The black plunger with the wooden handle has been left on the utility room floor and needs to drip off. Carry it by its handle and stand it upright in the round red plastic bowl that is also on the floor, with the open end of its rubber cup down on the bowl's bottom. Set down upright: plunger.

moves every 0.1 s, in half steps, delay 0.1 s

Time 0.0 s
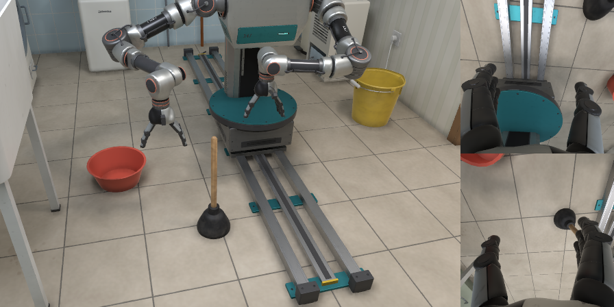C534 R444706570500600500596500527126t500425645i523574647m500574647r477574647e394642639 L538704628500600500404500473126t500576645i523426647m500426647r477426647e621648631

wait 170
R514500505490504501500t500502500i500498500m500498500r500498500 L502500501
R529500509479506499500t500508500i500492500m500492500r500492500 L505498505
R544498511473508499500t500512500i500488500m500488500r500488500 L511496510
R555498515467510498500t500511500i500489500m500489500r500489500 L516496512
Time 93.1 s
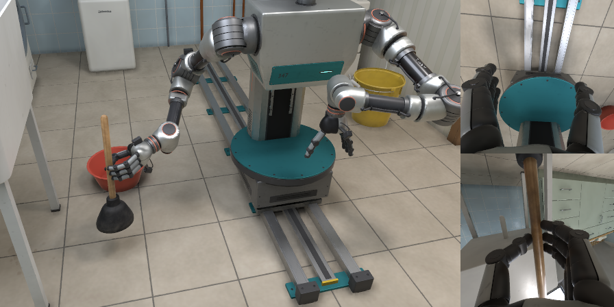C534 R407706527428520434568500426013t500484643i523514645m500514646r477514646e458666645 L588697552500600500404500473126t500576645i523426647m500426647r477426647e670645545

B454500499
B448500500
B443500500
B439500499
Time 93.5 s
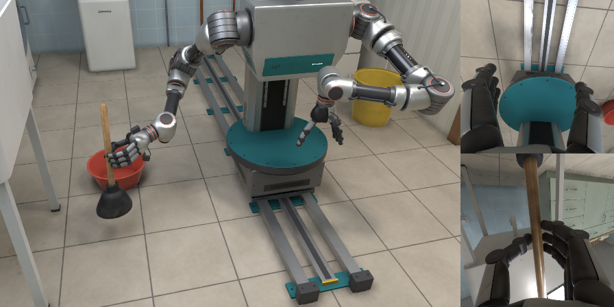C534 R402706545428520434568500426013t500484643i523513645m500514646r477514646e454666661 L583697569500600500404500473126t500576645i523426647m500426647r477426647e666645560

B435499499
B433499499
B433500499
B434500499
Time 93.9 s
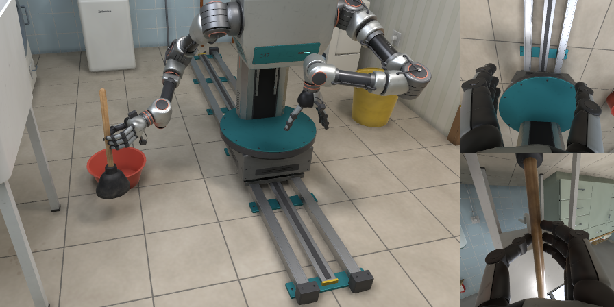C534 R393706576428520434567500426013t500484643i523513645m500514646r477514646e444666696 L574697600500600500404500473126t500576645i523426647m500426647r477426647e655645594

B435500499
B438500499
B442499499
B447499499
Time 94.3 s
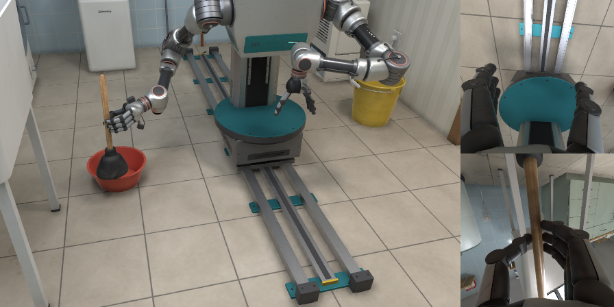C534 R385705604428520434567500426013t500484643i523513645m500514646r477514646e436666723 L566697628500600500404500474126t500576645i523426647m500426647r477426647e647645621

R500500500 B453500499
B461500500
B469500500
B477500500
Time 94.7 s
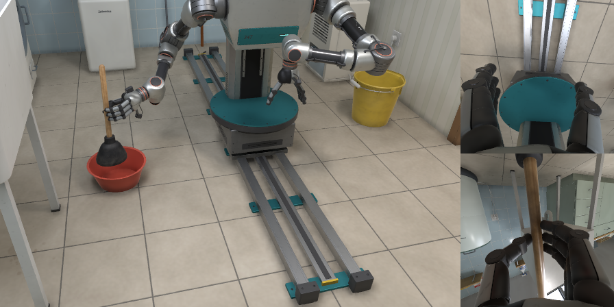C534 R379706624428520434567500426013t500484643i523513645m500514646r477514646e432666741 L561697647500600500404500474126t500576645i523426647m500426647r477426647e643645638

B486500499
B494500500
hold
hold
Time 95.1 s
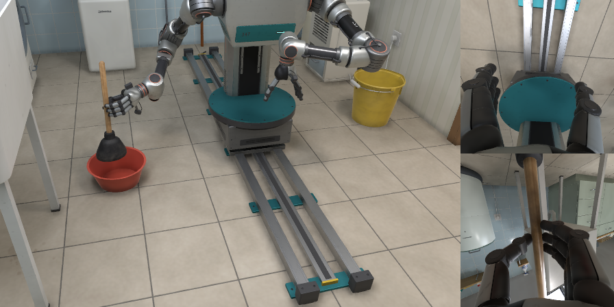C534 R378706629427520434567500426013t500484643i523513645m500514646r477514646e431666745 L559697652500600500403500474126t500576645i523426647m500426647r477426647e642645642

hold
hold
hold
hold
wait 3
